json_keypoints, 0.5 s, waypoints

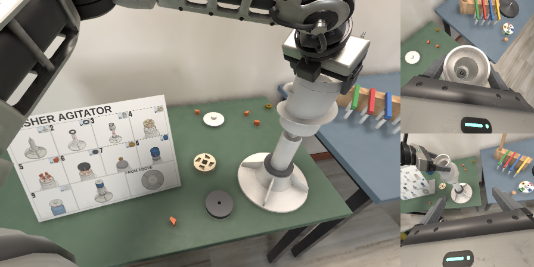R 421 -291 490, 59 49 -65, 64 -77 0, 110. L 548 -49 378, 61 -29 -74, -43 -90 0, 88. Base. Head 23 45. Camera 115 32 583, 65 28 -71, 40 -92 0
{"right": {"points": [350.1, -350.0, 567.6, 379.1, -241.5, 490.1, 462.2, -341.4, 490.2]}, "left": {"points": [475.3, -14.8, 466.9, 525.1, -98.0, 378.0, 571.3, -0.6, 378.0]}, "base": [0.0, 0.0, 0.000], "head": [0.407, 0.785]}

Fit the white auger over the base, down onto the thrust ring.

{"right": {"points": [349.5, -350.1, 568.0, 378.6, -241.6, 490.5, 461.7, -341.6, 490.7]}, "left": {"points": [473.5, -13.0, 357.4, 524.3, -93.8, 268.5, 568.3, -1.1, 268.6]}}
